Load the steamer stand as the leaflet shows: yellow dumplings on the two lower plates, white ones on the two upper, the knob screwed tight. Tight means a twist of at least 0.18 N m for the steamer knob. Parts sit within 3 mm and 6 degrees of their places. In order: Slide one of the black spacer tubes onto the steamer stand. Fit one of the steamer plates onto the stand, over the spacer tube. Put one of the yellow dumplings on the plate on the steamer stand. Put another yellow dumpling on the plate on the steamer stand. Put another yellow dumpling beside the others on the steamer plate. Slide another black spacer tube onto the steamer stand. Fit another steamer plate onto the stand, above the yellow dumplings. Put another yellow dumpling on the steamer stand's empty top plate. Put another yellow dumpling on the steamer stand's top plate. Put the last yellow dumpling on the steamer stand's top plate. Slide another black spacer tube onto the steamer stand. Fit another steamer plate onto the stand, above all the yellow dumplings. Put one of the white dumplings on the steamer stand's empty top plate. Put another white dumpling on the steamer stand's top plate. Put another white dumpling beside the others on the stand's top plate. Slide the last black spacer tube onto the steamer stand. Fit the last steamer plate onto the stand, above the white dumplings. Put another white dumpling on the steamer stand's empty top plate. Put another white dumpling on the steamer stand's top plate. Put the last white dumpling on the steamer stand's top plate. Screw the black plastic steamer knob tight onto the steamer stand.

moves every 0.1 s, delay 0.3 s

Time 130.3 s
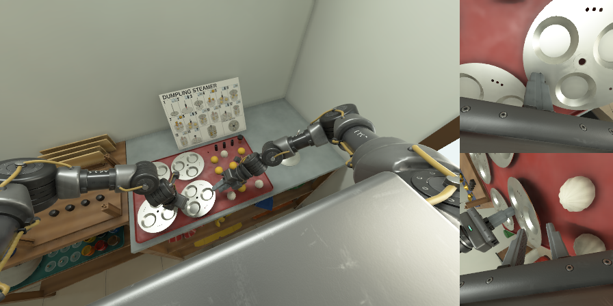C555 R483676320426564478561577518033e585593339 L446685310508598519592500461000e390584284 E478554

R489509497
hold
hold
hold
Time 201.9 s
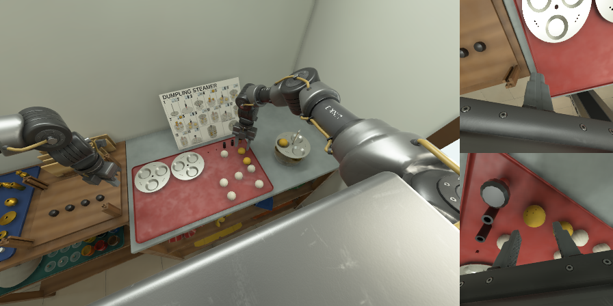C555 R515675380492598481592500461052e551572350 L394644313500600500599500486000e364547268 E478554

R500502500
R500509500
R500518501
R500523501
R500522502
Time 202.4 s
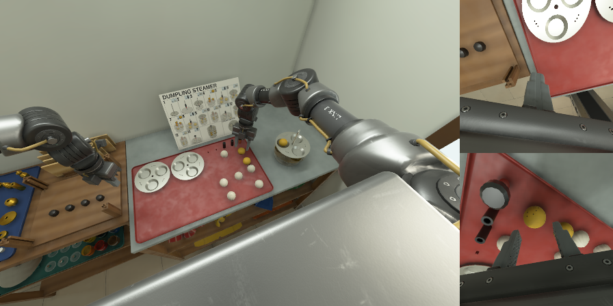C555 R516676380492598481592500461052e551573350 L394644313500600500599500486000e364547268 E478554

R500514501
hold
hold
hold
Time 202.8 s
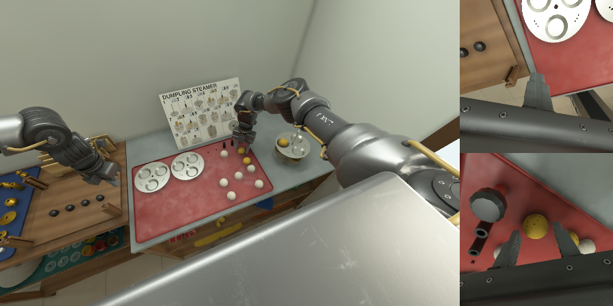C555 R516684381492598481592500461052e546580347 L394644313500600500599500486000e364547268 E478554

R501500500500500500484
hold
R500500500
hold
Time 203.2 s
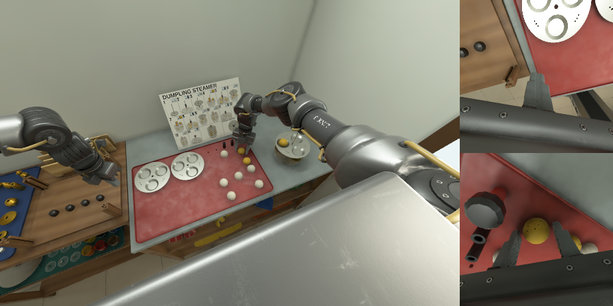C555 R515684381492598481592500461052e545580348 L394644313500600500599500486000e364547268 E478554

hold
hold
R500493500500500500494
R500480500
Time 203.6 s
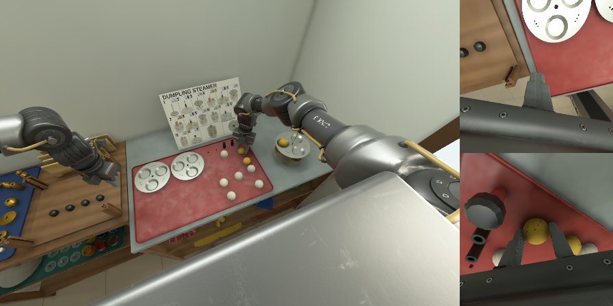C555 R516685381492598481592500461040e545580347 L394644313500600500599500486000e364547268 E478554

R506466501
R515456502
R523459504
R525470504
R521485503
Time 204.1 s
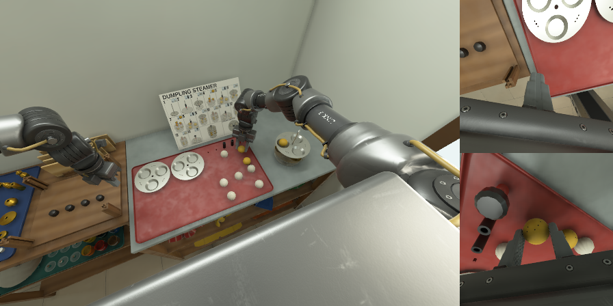C555 R517676381492598481592500461040e553571350 L394644313500600500599500486000e365547268 E478554

R511494502
hold
R500499500
hold
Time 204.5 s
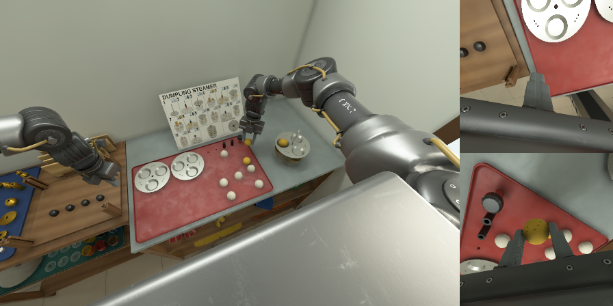C555 R525666383492598481592500461040e561565352 L394644313500600500599500486000e364547268 E478554

R502499500
R510495502
R521489504
R536482507
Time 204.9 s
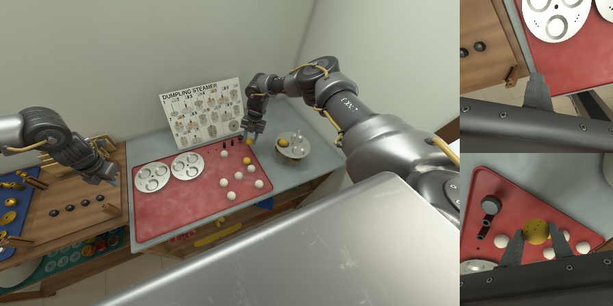C555 R525666383492598481592500461040e561565352 L394644313500600500599500486000e364547268 E478554

R546477508
R552474509
R553474508
R554477506
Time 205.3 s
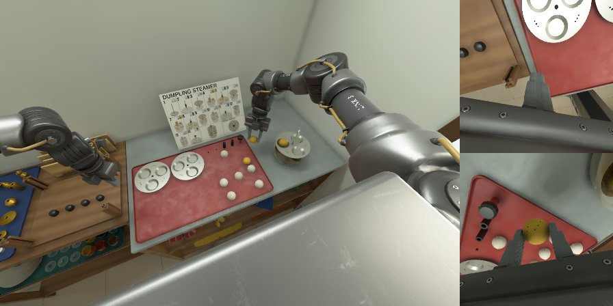C555 R535661384492598481592500461040e571560352 L394644313500600500599500486000e365547268 E478554

R556481504
R558486500
R558491498
R559497494500500500500
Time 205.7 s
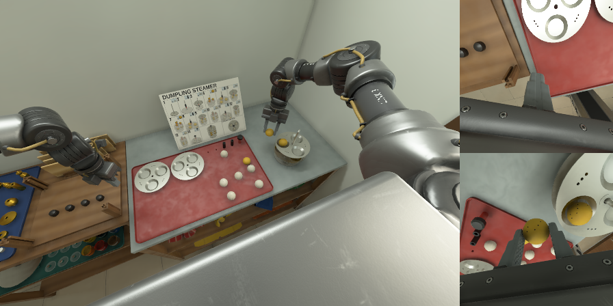C555 R555652388492598481592500461040e584554349 L394644313500600500599500486000e364547268 E478554

R556504493
R542520493
R523532496e505527496
R509532498
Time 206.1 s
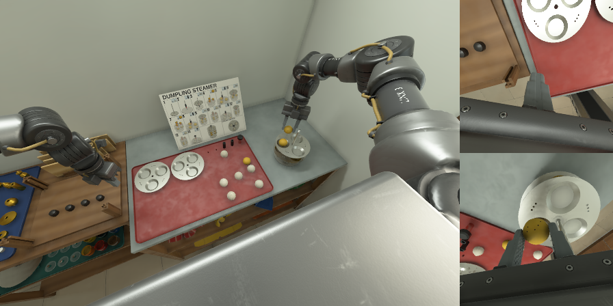C555 R579649386492598481592500461040e596552345 L394644313500600500599500486000e364547268 E478554

R502522501
R500511501
hold
R500500499
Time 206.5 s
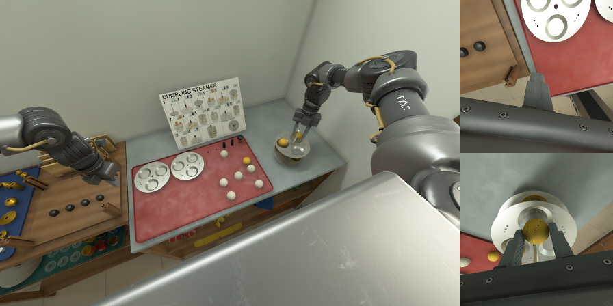C555 R586660385492598481592500461040e597560344 L394644313500600500599500486000e364546268 E478554

hold
hold
R500500500500500500514
R500499500500500500512
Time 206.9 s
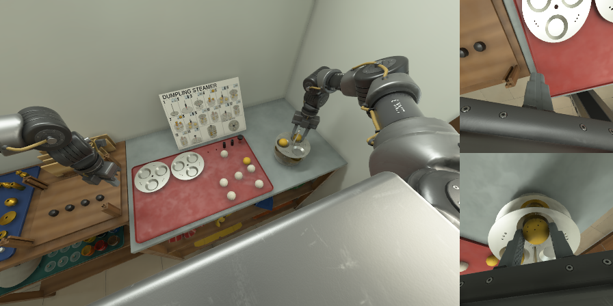C555 R586661385492598481592500461040e596561345 L394644313500600500599500486000e364546268 E478554

hold
hold
hold
hold
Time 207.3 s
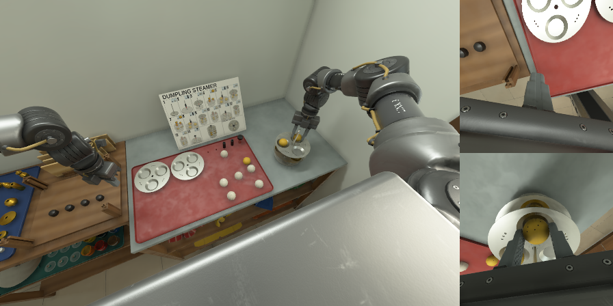C555 R586661385492598481592500461052e597561344 L394644313500600500599500486000e364546268 E478554

R499494500
R499482500
R490475501502497500500
R473478502505492500500
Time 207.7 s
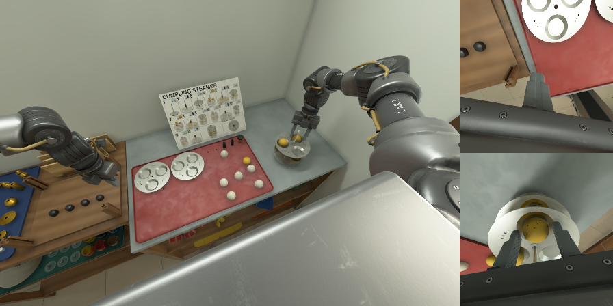C555 R586660385492598481592500461052e597561344 L394644313500600500599500486000e364546268 E478554

R455487504507487500500
R445495506508484500500
R442501505509483500500
R442504502509483500500
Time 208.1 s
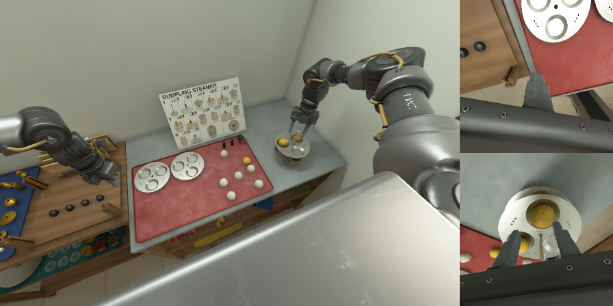C555 R575653387494599487596502471052e598555344 L394644313500600500599500486000e364547268 E478554

R445507496510483500500
R447509490510483500500e483501506
R451513483510483500500e484502506
R454517477510483500500
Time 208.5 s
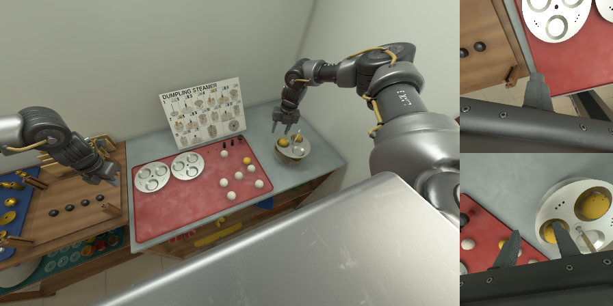C555 R556654387496600496600504491052e591555347 L394644313500600500599500486000e364546268 E478554

R457521471509483500500
R459522468509483501500
R462524467509484501500
R465527468509484500500
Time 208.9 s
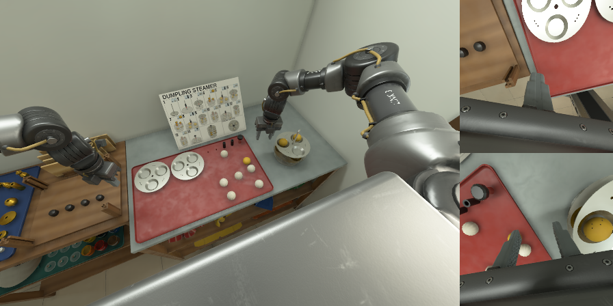C555 R538660379496600508599503514052e585557349 L394644313500600500599500486000e364546268 E478554

R472528474507487500500
R481527484504492500500
R491521492
hold
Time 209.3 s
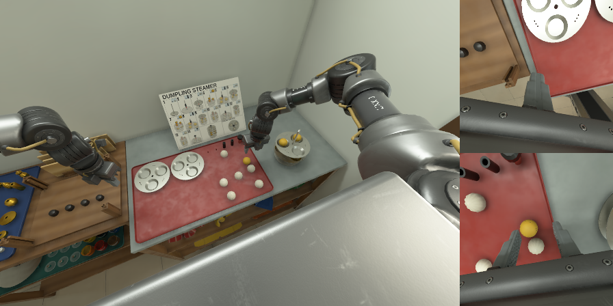C555 R524670367493598518594500535052e578564350 L394644313500600500599500486000e364546268 E478554

hold
R501500500
hold
R500501500
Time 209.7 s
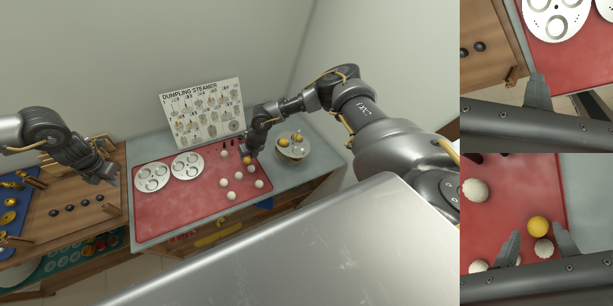C555 R522675365493598519593500537052e575568350 L394644313500600500599500486000e364546268 E478554

R500509501
R500518501
R500523501e494513498
R500521501e494512498
